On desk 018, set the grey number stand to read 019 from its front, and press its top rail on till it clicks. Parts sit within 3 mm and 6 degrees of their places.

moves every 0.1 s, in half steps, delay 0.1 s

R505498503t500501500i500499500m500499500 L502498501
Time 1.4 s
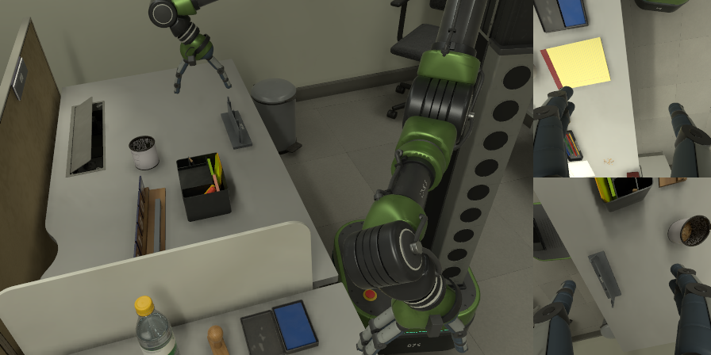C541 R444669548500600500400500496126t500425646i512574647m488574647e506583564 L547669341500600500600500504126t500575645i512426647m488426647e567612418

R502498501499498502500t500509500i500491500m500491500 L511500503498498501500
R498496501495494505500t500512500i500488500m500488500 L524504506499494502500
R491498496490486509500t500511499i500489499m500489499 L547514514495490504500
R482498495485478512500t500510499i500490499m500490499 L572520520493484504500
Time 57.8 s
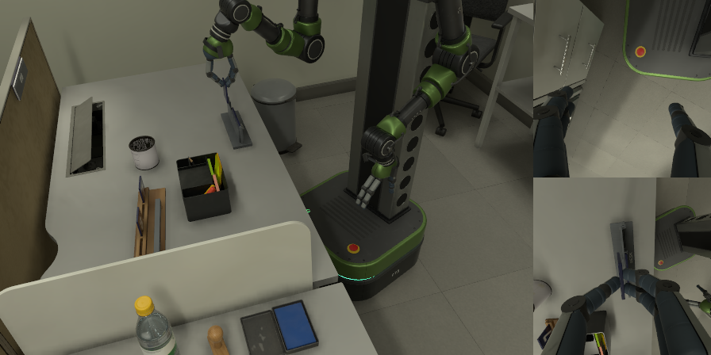C541 R456682580506600501596494526000t500491645i512508646m488508647e523676627 L575764529486598489579517559126t500575645i512426647m488426647e629664570

B492479500
B495487500
hold
hold
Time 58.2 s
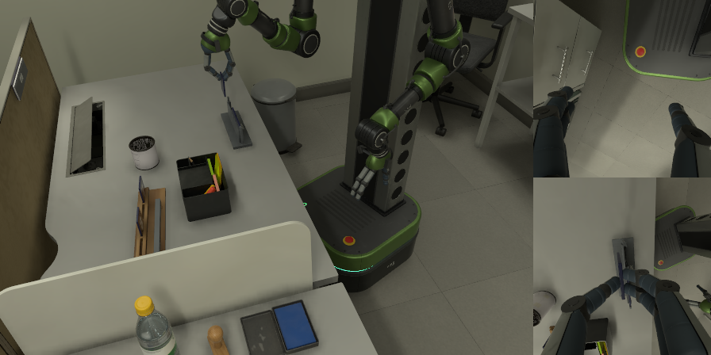C541 R454682586506600501596494526000t500491645i512508646m488508647e521676634 L573764536486598489579517559126t500575645i512426647m488426647e627664576

R501500498 B500500500
R500510500
R501524504
R499542504
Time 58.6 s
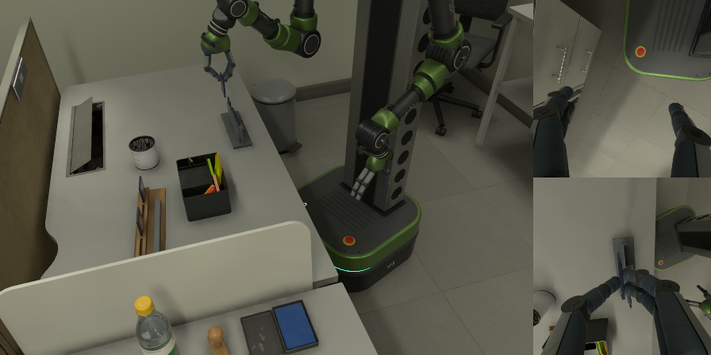C541 R454683586506600501596494526000t500491645i512508646m488508647e522677634 L573764535486598490579517559126t500575645i512426647m488426647e627664576

R501552502
R501550502500498500500
R502542501
R501526502
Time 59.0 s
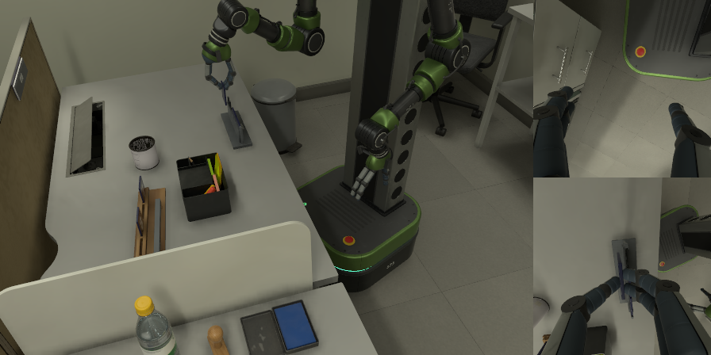C541 R454692586506600501596493527000t500491645i512508646m488508647e525677638 L573764535486598490579517559126t500575645i512426647m488426647e627664576

hold
hold
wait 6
R504500501
R507500502
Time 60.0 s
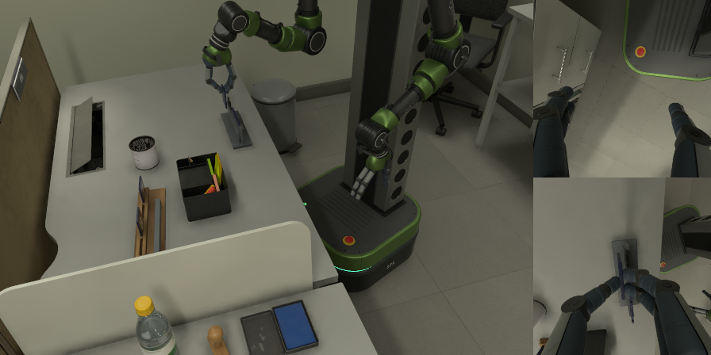C541 R454693586506600501596494527000t500491645i512508646m488508647e526676639 L573764535486598490579517559126t500575645i512426647m488426647e627664576

R511500503502500499500t500510496i500492497m500491496
R514500505
R514500505
R516500504499500498500
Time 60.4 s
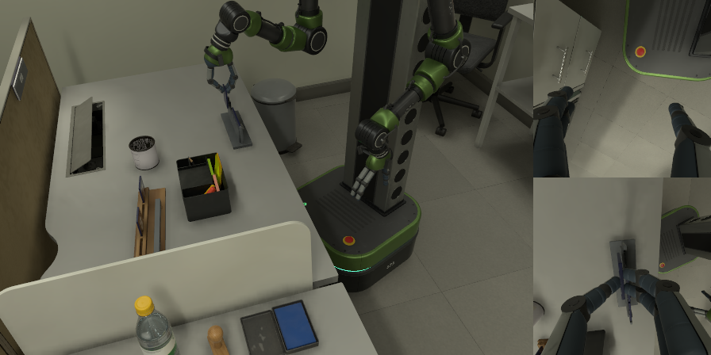C541 R456693587506600502596493527000t500491645i512508647m488508647e528676640 L573764535486598490579517559126t500575645i512426647m488426647e627664576

R514502505
R514504505
R509508504
R504510501
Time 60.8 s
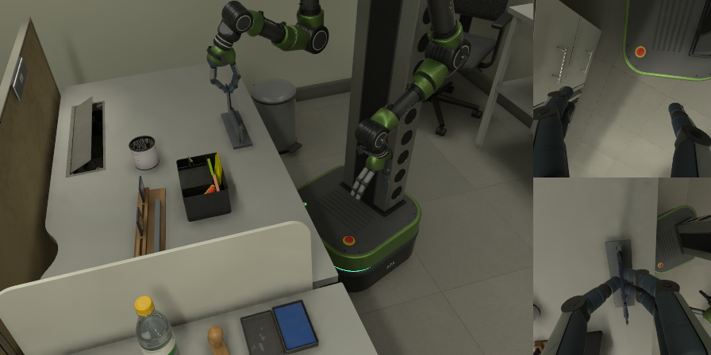C541 R458694587507600502596492527000t500491645i512508647m488508647e529676641 L573764535486598490579517559126t500575645i512426647m488426647e627664576

R502512499
R500514500
R501514502
R501514502
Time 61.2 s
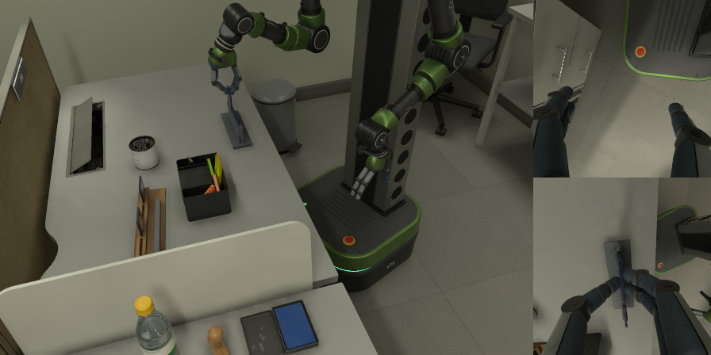C541 R458696587507600502596493527000t500491645i512508647m488508646e530676642 L573764535486598490579517559126t500575645i512426647m488426647e627664576

R500498500
R502496499
hold
hold
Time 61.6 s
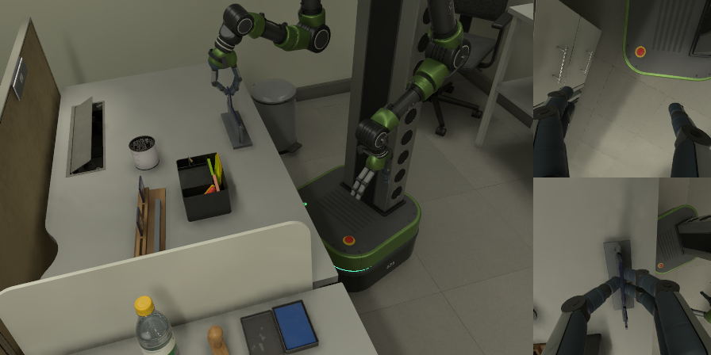C541 R458696588507600502596492527000t500491645i512508647m488508646e530676642 L573764535486598489579517559126t500575645i512426647m488426647e627665576

hold
hold
R498488501
R493480498
R482480495
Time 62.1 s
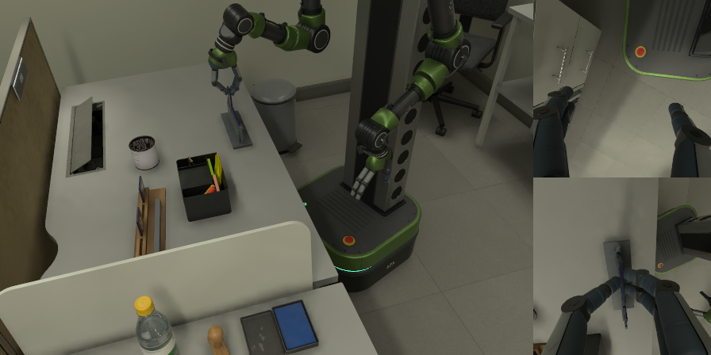C541 R458695587507600502596492527000t500491645i512508647m488508646e529676641 L573764535486598489579517559126t500575645i512426647m488426647e627664576

R473488493
R478494494
R487498497
hold
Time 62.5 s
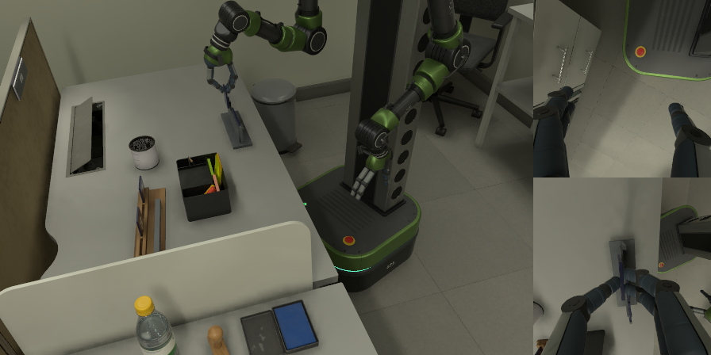C541 R454693586507600502596492527000t500491645i512508647m488508646e526677638 L573764535486598490579517559126t500575645i512426647m488426647e627664576

hold
hold
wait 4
R504500501502500499500
R509500502504498501500
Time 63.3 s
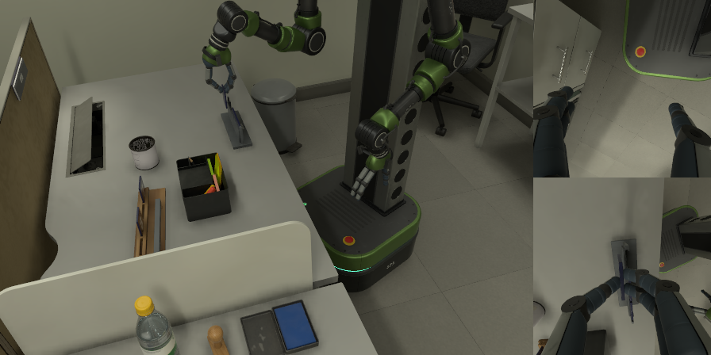C541 R454693586507600502596492527000t500491645i512508647m488508646e526677638 L573764535486598490579517559126t500575645i512426647m488426647e627664576

R511500503
R514502505504498501500
R514502505504498501500
R516502504506498500500
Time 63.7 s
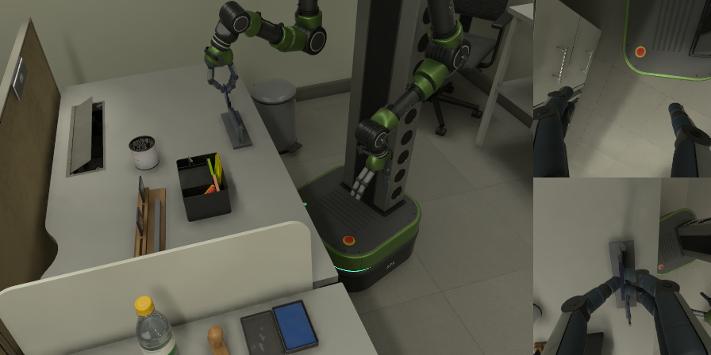C541 R456694587507600505596492528000t500491645i512508647m488508646e527676639 L573764535486598490579517559126t500575645i512426647m488426647e627664576

R513502503
R511506503504500501500
R509510502
R505512503
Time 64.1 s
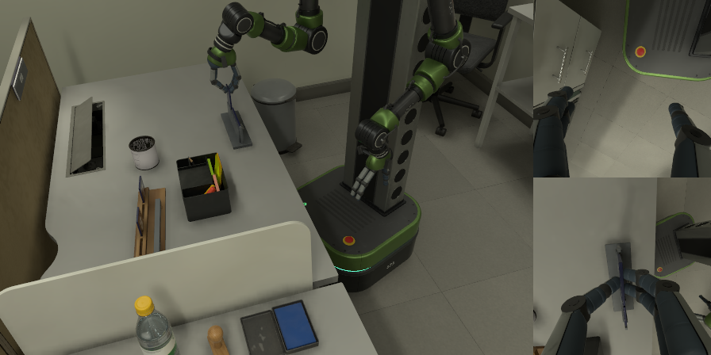C541 R458695587506600507596492528000t500491645i512508647m488508646e528676640 L573764535486598490579517559126t500575645i512426647m488426647e627664576

R502512501
R501514502
R500514500
R500514500
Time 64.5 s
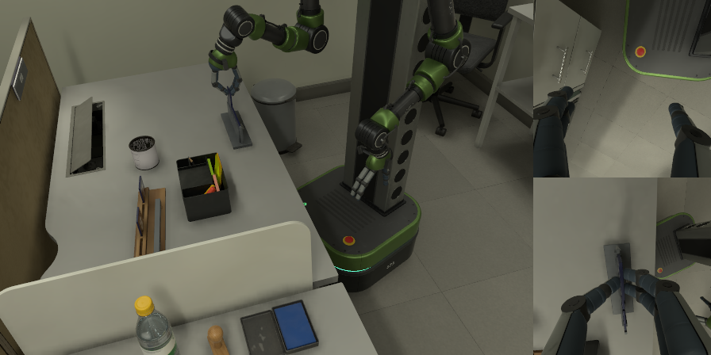C541 R458697588506599508596492528000t500491645i512508647m488508646e529676641 L573764535486598490579517559126t500575645i512426647m488426647e627664576

R500512500
R502514499
R502514501
R501514502
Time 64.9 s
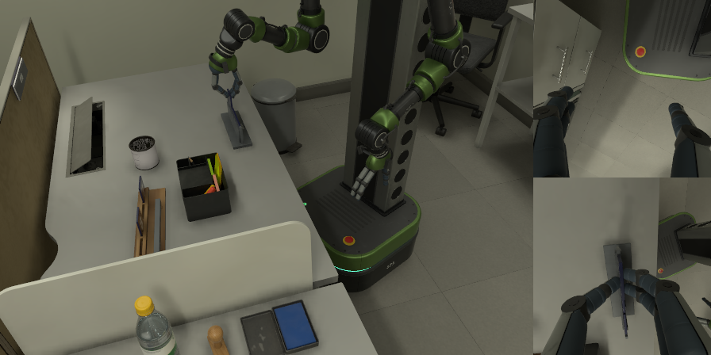C541 R458699587506599508596492528000t500491645i512508647m488508647e530676642 L573764535486598490579517559126t500575645i512426647m488426647e627664576

R501512502
R500514500
R500514500
R500514500
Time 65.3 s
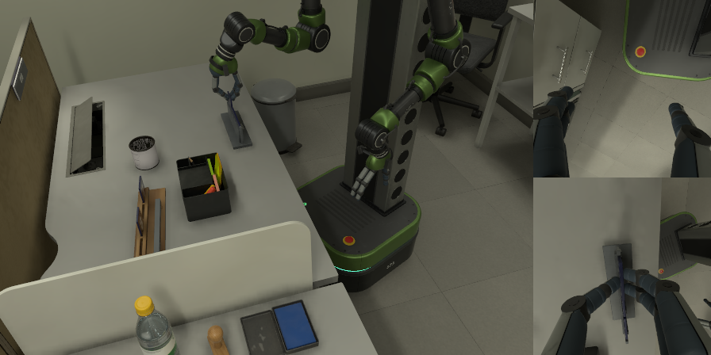C541 R458702587506599508596492528000t500491645i512508647m488508647e530676642 L573764535486598490579517559126t500575645i512426647m488426647e627664576

R500514500
R502514499
R502512499
R500512500
